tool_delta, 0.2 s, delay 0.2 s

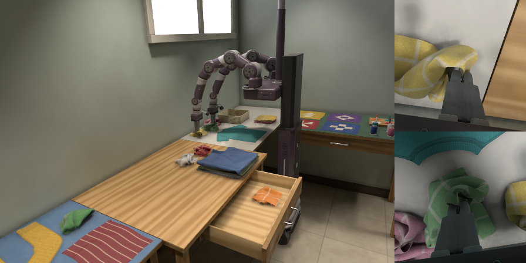R 88 629 2072, -6 100 0, -53 -3 -85, 2. L -44 628 1912, -5 100 3, -54 0 -84, 2. Base. Camera 1485, -2 32 95, 100 7 0

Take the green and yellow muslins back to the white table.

R514506509500500500498 L500528500500500500498 B500500500
